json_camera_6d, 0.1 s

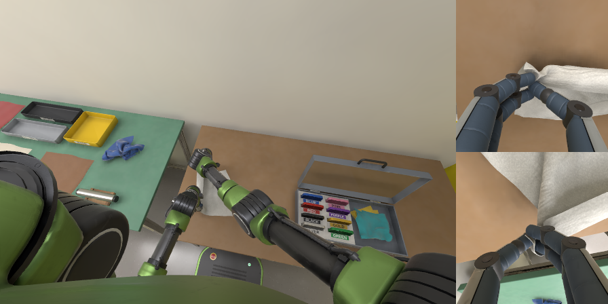R -138 80 1000, -20 46 87, -36 79 -50, 0, tips 0 -5 146, 12 1 146, -12 6 148. L -140 251 890, 7 53 85, -3 -85 53, 0, tips 0 5 144, 12 -4 146, -12 -3 146. Base. Camera 1825, 0 -53 -85
{"right": {"position": [-0.138, 0.080, 1.000], "rotation": [0.910, 0.413, -0.012, -0.364, 0.787, -0.499], "gripper": 0.000, "thumb": [0.000, -0.005, 0.146], "index": [0.012, 0.001, 0.146], "middle": [-0.012, 0.006, 0.148]}, "left": {"position": [-0.140, 0.251, 0.890], "rotation": [-0.997, 0.062, 0.047, -0.027, -0.847, 0.531], "gripper": 0.000, "thumb": [0.000, 0.005, 0.144], "index": [0.012, -0.004, 0.146], "middle": [-0.012, -0.003, 0.146]}, "base": [0.000, 0.000, 0.000]}

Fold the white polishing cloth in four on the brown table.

{"right": {"position": [-0.147, 0.080, 1.002], "rotation": [0.936, 0.352, 0.028, -0.290, 0.811, -0.509], "gripper": 0.000, "thumb": [0.000, 0.027, 0.125], "index": [0.012, -0.019, 0.134], "middle": [-0.012, -0.021, 0.133]}, "left": {"position": [-0.141, 0.252, 0.891], "rotation": [-0.996, 0.075, 0.038, -0.043, -0.846, 0.531], "gripper": 0.000, "thumb": [0.000, -0.022, 0.127], "index": [0.012, 0.016, 0.134], "middle": [-0.012, 0.020, 0.133]}, "base": [0.000, 0.000, 0.000]}
